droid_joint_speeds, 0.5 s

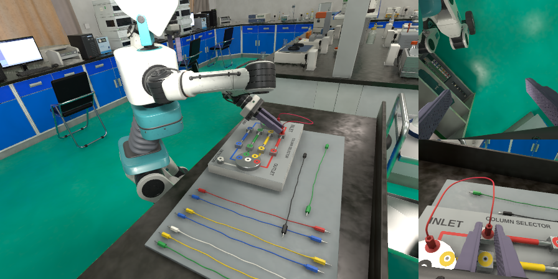R joints 99 42 -121 126 -136 108 139, 469 -333 88, 51 -65 -56, -79 -61 -2, 21. L joints 158 73 -112 123 -49 115 -124, 260 320 306, 0 0 -100, 0 100 0, 128. Torso joints 305. Base. Camera -91 -968 558, 31 79 -52, 91 -41 -8

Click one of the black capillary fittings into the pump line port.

[0.53, -0.11, 0.09, 0.04, 0.78, 0.00, 0.06, 0.83, 0.00, -0.01, 0.00, -0.01, 0.01, 0.00, 0.00, 0.00, -0.004, 0.000, 0.000, 0.000]
